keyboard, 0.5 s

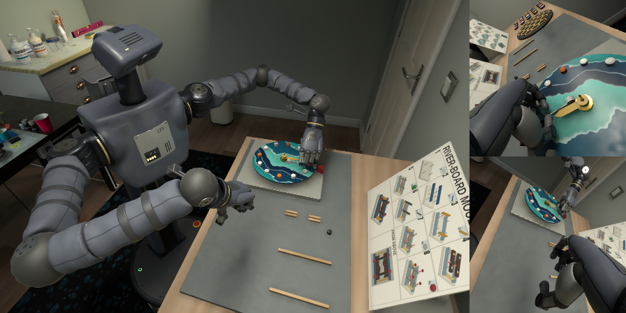R -33 559 443, 0 100 0, 62 0 78, 28, tips 16 18 106, 16 77 107, 6 44 74, -10 40 66, -21 39 59. L 219 674 759, -10 99 0, 29 3 96, 2, tips 18 -34 107, 18 -60 108, 6 -44 74, -9 -40 66, -21 -39 60. Base. Camera 742, -3 64 77, 100 5 0

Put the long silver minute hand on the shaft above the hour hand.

L> a1 f14 j1 x1
